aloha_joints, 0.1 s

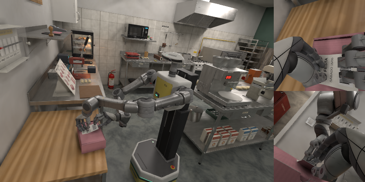R joints 54 22 -83 91 -41 -85 105, 697 41 108, 86 0 -51, 51 -1 86, 24, tips 15 28 134, 25 68 136, 7 68 135, -11 67 131. L joints 86 30 -82 66 95 -58 -4, 773 45 90, -14 19 -97, -56 79 24, 12, tips 16 -36 134, 24 -63 135, 6 -65 135, -11 -66 132. Torso joints 646. Base. Camera 903 898 785, -46 -79 -40, -88 45 13
[1.496, 0.532, -1.433, 1.147, 1.666, -1.006, -0.069, 0.12, 0.016, -0.036, 0.134, 0.024, -0.063, 0.135, 0.006, -0.065, 0.135, -0.011, -0.066, 0.132, 0.951, 0.381, -1.449, 1.585, -0.719, -1.480, 1.825, 0.23, 0.015, 0.028, 0.134, 0.025, 0.068, 0.136, 0.007, 0.068, 0.135, -0.011, 0.067, 0.131, 0.646, 0.000, 0.000, 0.000]

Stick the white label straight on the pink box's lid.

[1.485, 0.521, -1.439, 1.130, 1.665, -1.004, -0.077, 0.26, 0.016, -0.036, 0.135, 0.027, -0.082, 0.138, 0.007, -0.074, 0.139, -0.011, -0.066, 0.132, 0.954, 0.386, -1.382, 1.683, -0.530, -1.485, 1.696, 0.23, 0.015, 0.029, 0.133, 0.025, 0.068, 0.136, 0.007, 0.069, 0.135, -0.011, 0.069, 0.131, 0.647, 0.000, 0.000, 0.000]
